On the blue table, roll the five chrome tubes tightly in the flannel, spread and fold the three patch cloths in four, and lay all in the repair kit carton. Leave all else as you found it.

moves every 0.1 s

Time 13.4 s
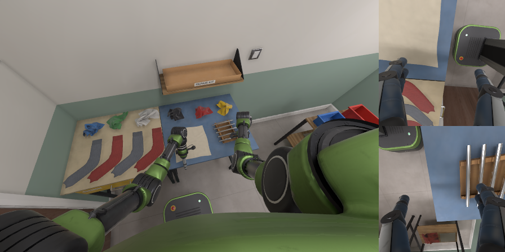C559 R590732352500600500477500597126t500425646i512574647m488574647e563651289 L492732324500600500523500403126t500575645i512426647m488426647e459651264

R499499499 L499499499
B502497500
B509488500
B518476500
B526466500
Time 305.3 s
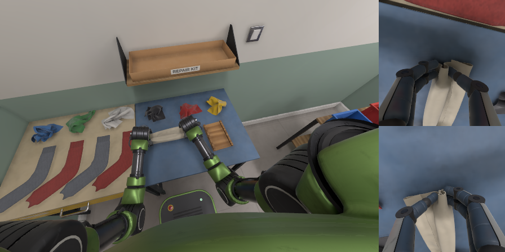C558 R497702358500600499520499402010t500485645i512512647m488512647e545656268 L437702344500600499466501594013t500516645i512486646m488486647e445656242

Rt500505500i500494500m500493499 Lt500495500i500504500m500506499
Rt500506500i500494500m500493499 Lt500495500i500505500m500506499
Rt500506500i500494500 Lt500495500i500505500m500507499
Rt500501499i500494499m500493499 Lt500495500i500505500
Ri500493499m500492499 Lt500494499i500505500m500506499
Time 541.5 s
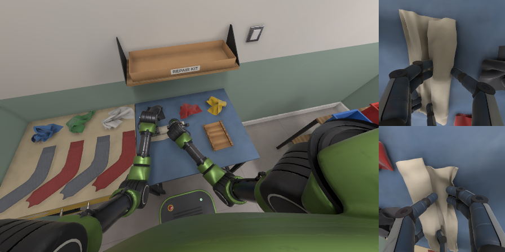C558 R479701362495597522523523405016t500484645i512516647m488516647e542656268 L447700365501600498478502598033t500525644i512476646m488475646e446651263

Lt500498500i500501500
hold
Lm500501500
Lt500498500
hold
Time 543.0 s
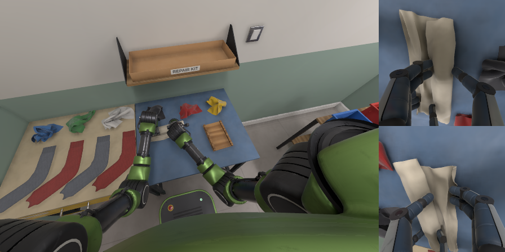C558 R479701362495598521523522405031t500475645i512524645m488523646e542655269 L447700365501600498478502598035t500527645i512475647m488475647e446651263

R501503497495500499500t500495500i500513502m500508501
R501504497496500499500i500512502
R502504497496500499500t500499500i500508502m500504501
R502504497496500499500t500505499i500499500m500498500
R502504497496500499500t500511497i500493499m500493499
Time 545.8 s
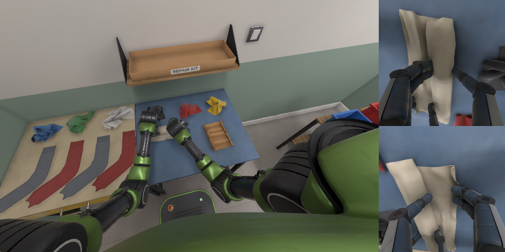C558 R479701361497599512523512404037t500473645i512527647m488527647e540655271 L447700365501600498478502598035t500527645i512475647m488475647e446651263

Rm500501501
L500501499
R501502498 L500499499
R501501498 L500496499
R501499499i500504501 L500492499
R501497499 L500488499i500501499
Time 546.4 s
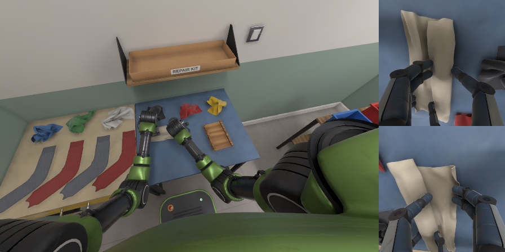C558 R479701360497599512523512403037t500473645i512528647m488527647e540655271 L447698365501600498478502598034t500526645i512475647m488475647e447651263

R501496499i500503501m500501501 L501485499
R501495499i500501501 L501484500t500499500
R500495499i500497499m500499499 L501487500t500501500i500499500
R500496499i500496499 L500490500
R500497499
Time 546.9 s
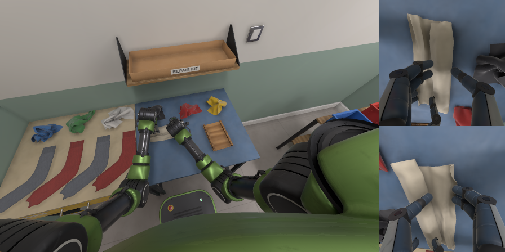C558 R479700360497599512523512404037t500473645i512528647m488526647e540655271 L447693365501600498478502598034t500526645i512475647m488475647e447651264

Li500499500
Ri500499500
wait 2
Rt500505500i500495500m500495500 L500499496501499501500t500496500i500505500m500506500
R500499498 L499499493502499501500
R500498497501499500500t500505500i500495500m500495500 L499500488504498501500t500496500i500505500
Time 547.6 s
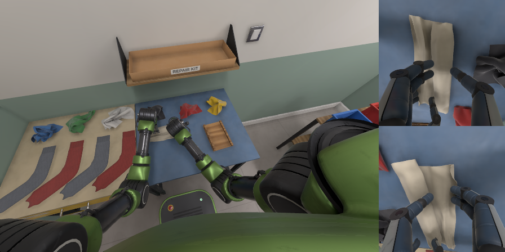C558 R479699360497599512523512404030t500476645i512524647m488523647e541655271 L447693364500600499477501597029t500524645i512478647m488479647e447651263

R500497495501498500500t500501500i500499500m500499500 L498499485506497501500t500500501i500501500m500501499
R500497495501497500500t500506498i500495499m500495499 L497499481508496502500t500495499i500504499m500505499
R499498496501497500500t500502500i500497500m500497500 L497499479510496502500t500497500i500502500m500501500
R499499497500497500500t500506499i500495499m500496499 L496502480511497503500t500495498i500504499m500504499
R498500498498498499500t500498501i500500501m500501500 L496506481511498502500t500501500i500499500m500499500
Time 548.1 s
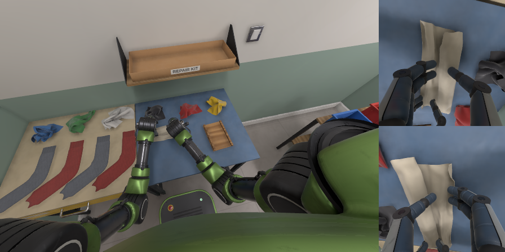C558 R479699359497599513527513405020t500481645i512519646m488519646e541655270 L445693357497599511473489596020t500520645i512482646m488482646e446655249

R498500499496499499500t500499500i500501500m500500501 L496510485510499502500t500501500i500499500
R498501500495499499500t500498501m500501501 L497514488509499502500t500501501i500499501m500498501
R500502500494500499500 L499517492506500502500
R500502501493500498500 L500517495504500501500
R500502501493500498500 L500514497
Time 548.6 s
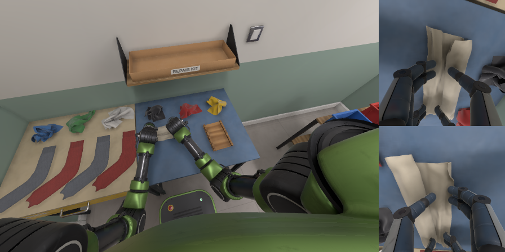C558 R478699359499600505528505404022t500480646i512519646m488519647e539654273 L444699353495597522472477593022t500520645i512481647m488481647e446656238

R500502500495500499500 L500510498
R500502500497500499500
hold
hold
hold
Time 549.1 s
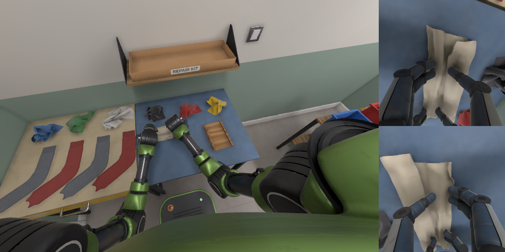C558 R478700359500600500528500404022t500480646i512519646m488519647e537654276 L444701353495597524472476593022t500520645i512481647m488481647e445657237

R501499499 L501503498
L501503497
L501503495498500500500t500500501
L501503494497500500500
L501503494
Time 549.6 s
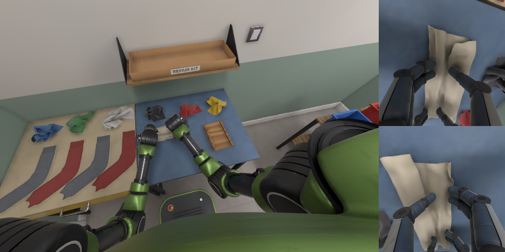C558 R478700359500600500528500404022t500480646i512519646m488519647e537654275 L444701352494597523472476593023t500521646i512481647m488481647e445657237

L501503493497500499500
L501504494
L501504495t500499500
L501501498498500500500
Lm500499500
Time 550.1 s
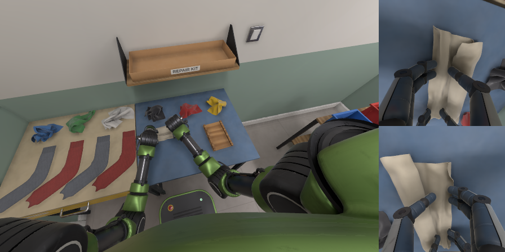C558 R478700359500600500528500404022t500480646i512519646m488519647e538654275 L445702350495598521472479594020t500520646i512483646m488483646e445657236

Li500498500m500498500
L500500499
Li500497501m500497501
Rt500502500i500497500m500497500 Lt500498500i500498501m500498501
R500500499t500504499m500496499 L500499499t500494498i500502500m500502500
R500500498499500500500t500502500m500497500 L501498498499500500500t500490496i500506498m500506498
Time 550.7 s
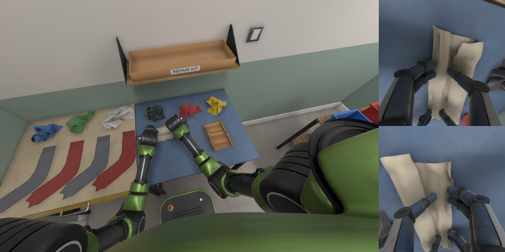C558 R478700359500600500528500404018t500482645i512517646m488517647e538654275 L445702350495598519472480594016t500517645i512483646m488483646e445657237

R500500497498500500500t500505498i500497499m500496499 L501497497496500499500t500488495i500508497m500509497
R500500496497500499500t500499500i500499500m500500501 L501495497494500498500t500493497i500506498m500506498
R500501497t500499500m500501500 L501496498491500498500t500498500i500502500m500502500
R500502498t500498501 L501499499490500497500t500509504i500495503m500494503
R500502499 L501501500489500497500
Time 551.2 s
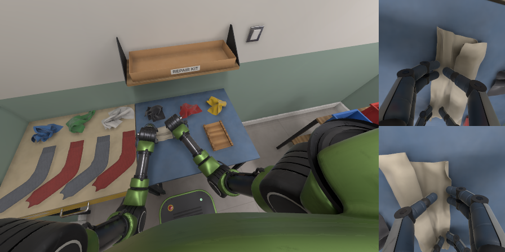C558 R478701358501600497528497404017t500483645i512516646m488516647e537654276 L445701349498600509472491595008t500512644i512487646m488487646e446656241

R500502499 L500502500489500497500i500495502
R500502499 L500503500490500498500
R500502499 L500503500492500498500
R500502500 L501503500
R500502500
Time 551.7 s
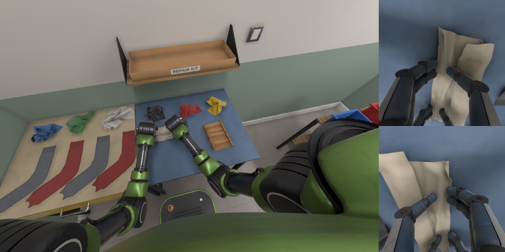C558 R478702358501600497528497404017t500483645i512516646m488517647e537654276 L445702349501600497471504596016t500517645i512484647m488484647e446655248

L501502499
Lt500501500
hold
hold
R500501500t500504500i500495500m500495500 L500502500t500496501i500505500m500506500
R500501501 L500502501
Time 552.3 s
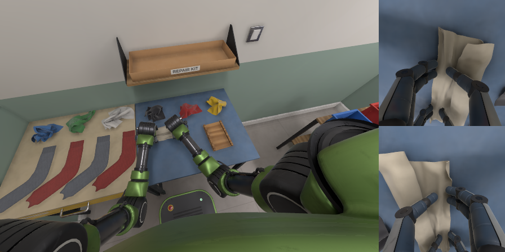C558 R478702358501600498528497404013t500485645i512514647m488515647e537653276 L445702350501600497471503596013t500515645i512485647m488486647e446655249

R500501502t500504500m500495500 L500502502i500505500
R500501502499500500500t500504500i500495500m500495500 L500502502t500495500i500506500m500506500
R499501503t500504500i500495500m500495500 L499502502t500495500i500505500m500506500
Rt500504500i500495500m500495500 L499502502t500495500i500506500m500506500
R500501502t500504501i500495500m500495500 Lt500496500i500506499m500506499
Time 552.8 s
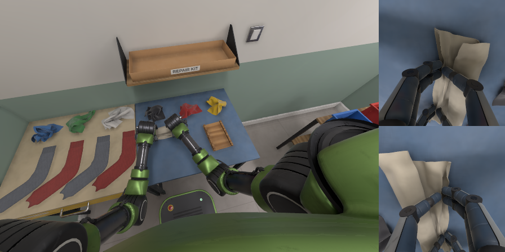C558 R477702360501600497528497404000t500491645i512508647m488508647e536653277 L445702351501600497471504596000t500508645i512493647m488494647e446655250

Rt500504501i500495500m500495500 Lt500496501i500506500m500506500
Rt500504500i500495500m500495500 Lt500496500i500506499m500506499
Rt500505500i500495500m500495500 Lt500499500i500504499m500503499
Ri500497500m500497500 Lt500493497i500507497m500508497
Rt500507497i500495497m500495497 Lt500488495i500511495m500511495
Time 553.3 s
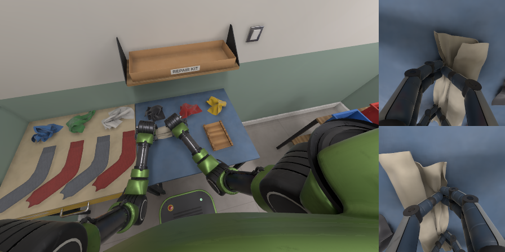C558 R477702360501600497528497404000t500494647i512505648m488505648e536653278 L445702351501600497471504596000t500507646i512494648m488495648e446655251

R501502498t500512494i500490495m500490495 Lt500485493i500514494m500514494
Rt500516492i500487494m500487494 Li500513494
hold
hold
Rt500512494m500489495
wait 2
R500499499 L501501499
R500498500 L501500499
R500495501 L501497499
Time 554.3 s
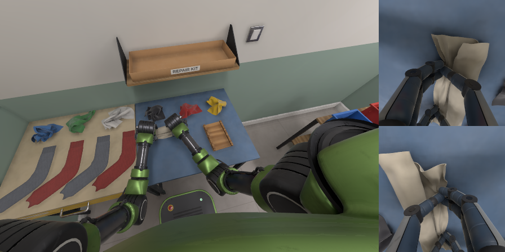C558 R477702360501600497528497404000t500497645i512502647m488502647e536653278 L445702351501600496471504596000t500506646i512495648m488496648e446655250

R500493501 L500495500
R500491501 L500493500
R500492500 L500493500
R500493500 L500494500
R500495500 L500495500
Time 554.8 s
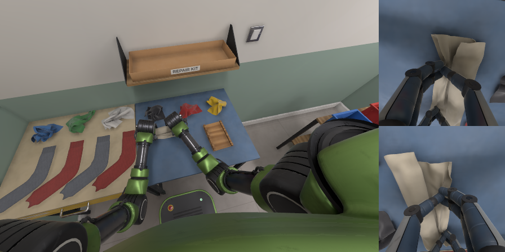C558 R477699360501600497528496404000t500497645i512502646m488502647e535653278 L445700351501600496472504596000t500506646i512495648m488496648e446655251

hold
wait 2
Rt500498500i500502500m500502500
hold
hold
Rt500502499i500499499m500499499
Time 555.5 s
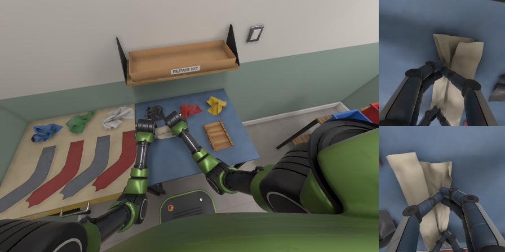C558 R477698360501600497528496404000t500495645i512504647m488504647e535653278 L445699351501600496472504596000t500506646i512495648m488496648e446655251

Rt500503499i500498499m500498499
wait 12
R500498500502500501500t500499500i500502500m500502500 L501498499501500501500
R499497500505501501500t500487501i500513501m500513501 L501497500503500501500
R497495500508502502500t500481500i500518500m500518500 L501495500505500501500
R496495500511503503500t500475500i500524500m500524500 L500494500506500502500
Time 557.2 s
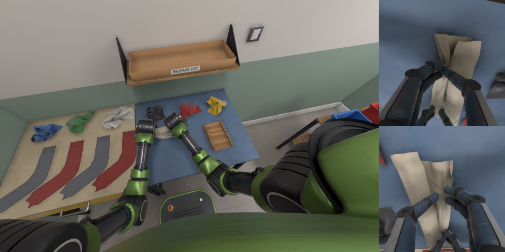C558 R477698361499600503527503404017t500482646i512516647m488516647e536653277 L445698352500600500471500596000t500506646i512495648m488496648e446655249

R495494499513503504500 L500493501507500502500
R494496498514503504500t500490500 L500493502508500502500
R493497495514503504500 L500494503508500502500
R492499493515503504500 L499495503508500502500
R492500490515502504500 L499495504507500502500
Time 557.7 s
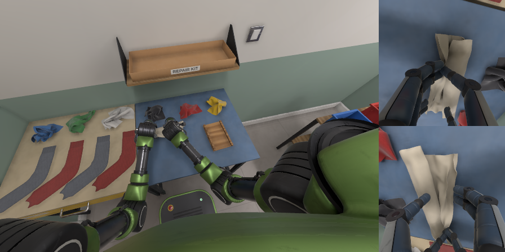C558 R473696360494597524521525405044t500469645i512530647m488530647e540655270 L444696353497599511472488595000t500506646i512495648m488496648e446656245

R492500488514502504500 L499496504507500502500
R493500487512501504500 L499496504506500501500
R494500487510501503500 L499497503505500501500
R495500489508501502500 L499498502504500501500
R496500492506501502500 L500498502
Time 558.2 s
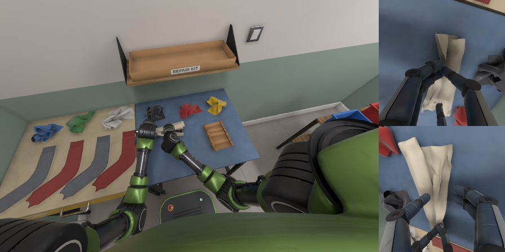C558 R470696356491591539518541410045t500469645i512530647m488530647e545656263 L444695355495598519472480594000t500506646i512495648m488496648e446656243

R498500495 L500499501
hold
hold
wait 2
R504498500499500500500t500505500i500495500m500495500
R508497501497499499500
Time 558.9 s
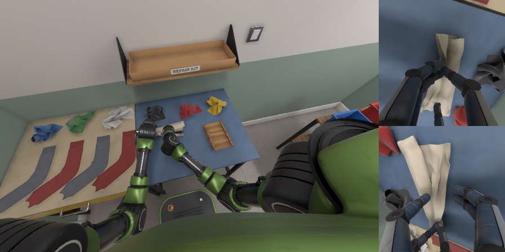C558 R470696355490591541518542411043t500469645i512530647m488530647e546656262 L444695356495598520472480594000t500506646i512495648m488496648e446656243

R515495502493499498500t500505500i500495500m500495500
R520494503490498497500t500505500i500495500m500495500
R524494505488498496500t500505500i500495500m500495500
R526495507486498496500t500503499i500497499m500497499
R525497507485499496500t500502500i500498500m500498500
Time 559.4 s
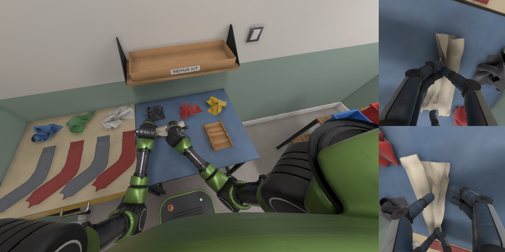C558 R479694357493596527521528406028t500477645i512522646m488522646e546656264 L444695356495598520472480594000t500506646i512495648m488496648e446656243

R524499507484499496500t500504499i500497499m500497499
R521501506484499496500t500500501i500499501m500499501
R518502506485499496500t500503499i500497499m500497499
R514503505488500497500t500499501i500501501m500501501
R510502503492500497500m500501500
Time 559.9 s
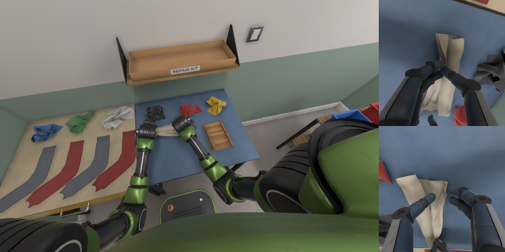C558 R488695359498600504523505403023t500480645i512520646m488520646e543655270 L444695356495598520472480594000t500506646i512495648m488496648e446656243

R506501501495500498500
Rt500499500
hold
hold
hold
R500501499
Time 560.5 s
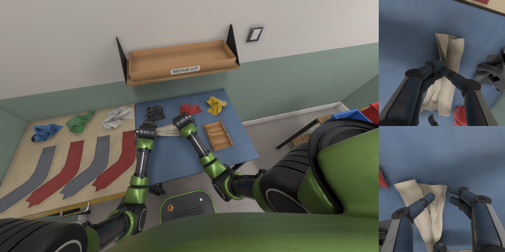C558 R489696359500600500523500403026t500478645i512521647m488521646e542655272 L444695356495598520472480594000t500506646i512495648m488496648e446656243

R501504499
R501507499
R502510499501500500500
R502511499
R501511498
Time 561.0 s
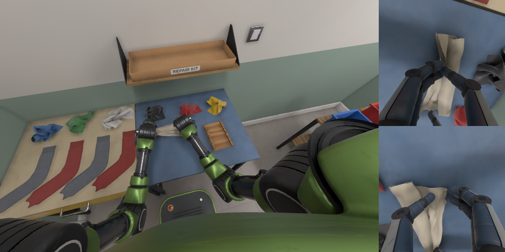C558 R489699359500600500524500403026t500478645i512521647m488521646e542655271 L444695356495598520472480594000t500506646i512495648m488496648e446656243

R500509499
R500507499
hold
hold
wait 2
Rt500504500i500495500m500496500
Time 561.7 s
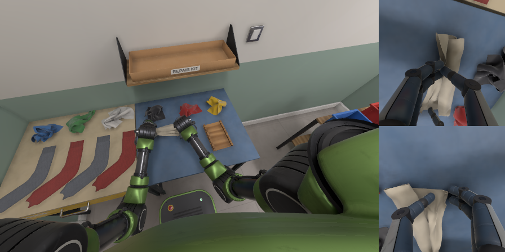C558 R489702359500600501523501403026t500478645i512521647m488521646e543655271 L444695356495598520472480594000t500506646i512495648m488496648e446656243

R500500499t500505500i500494500m500495500
Rt500505500i500494500
Rt500505500i500494499m500495500
Rt500505500i500494500m500495500
R501499499t500505500i500494500m500495500
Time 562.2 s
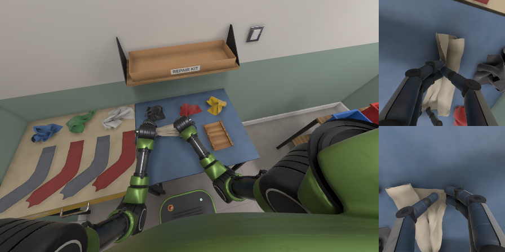C558 R489702359500600501523501403013t500485646i512513647m488515647e543655271 L444695356495598520472480594000t500506646i512495648m488496648e446656243

Rt500505500i500495500m500495500
Rt500505500i500494500m500495500
Rt500505500i500494500m500495500
Rt500506500i500494500m500495500
Rt500506500i500493499m500495500
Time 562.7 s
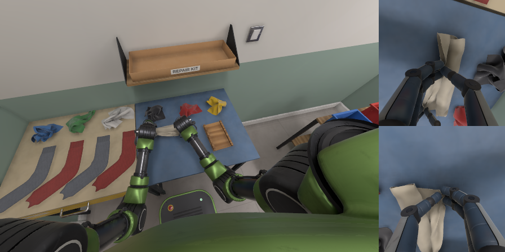C558 R490702359500600501523501403000t500492646i512505647m488508647e543655271 L444695356495598520472480594000t500506646i512495648m488496648e446656243

Rt500506500i500494500m500495500
Rt500507499i500495499m500494500
Rt500502499m500494500
Rt500510495i500492496m500493497
Rt500516492i500487494m500489494
Rt500521489i500484492m500486492
hold
R500500498
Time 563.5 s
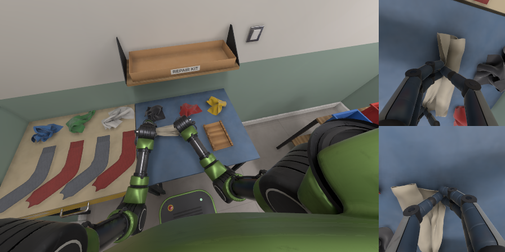C558 R490702359500600501523501403000t500493646i512503648m488505647e543655271 L444695356495598520472480594000t500506646i512495648m488496648e446656243

hold
R500500498
R501500498
hold
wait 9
R500498499
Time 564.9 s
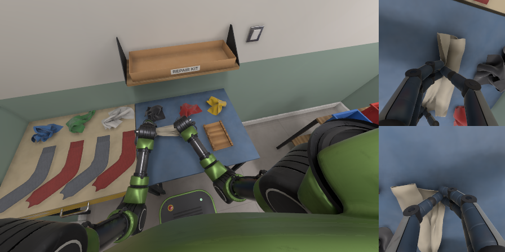C558 R490702359500600501523501403000t500493646i512503648m488504647e543655271 L444695356495598520472480594000t500506646i512495648m488496648e446656243

R500495499
R499491500
R499488502
R498486504
R498485505
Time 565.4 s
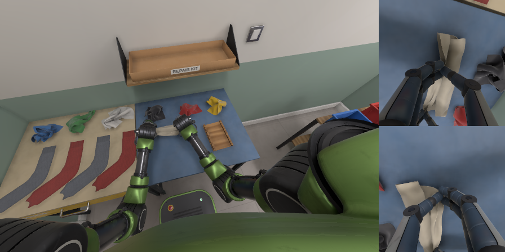C558 R489698359500600501523501403000t500494646i512502648m488504647e542655272 L444695356495598520472480594000t500506646i512495648m488496648e446656243

R498485507501500501500
R498486508
R498487510502500501500
R497487511503500500500
R497489511
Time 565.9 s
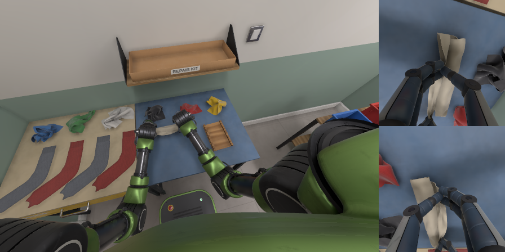C558 R488693364499600503523503403000t500494646i512502648m488504647e540654275 L444695356495598520472480594000t500506646i512495648m488496648e446656243

R497491510502500500500
R498493508502500501500
R499495506
R499497503
R500498501
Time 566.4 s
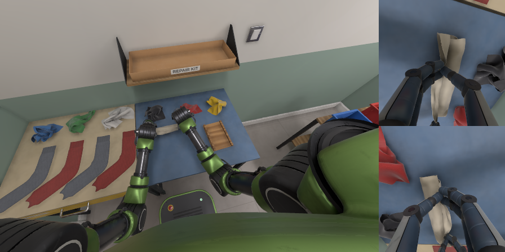C558 R487690367499600505523505403000t500494646i512502647m488504647e539654277 L444695356495598520472480594000t500506646i512495648m488496648e446656243

hold
hold
hold
hold
hold
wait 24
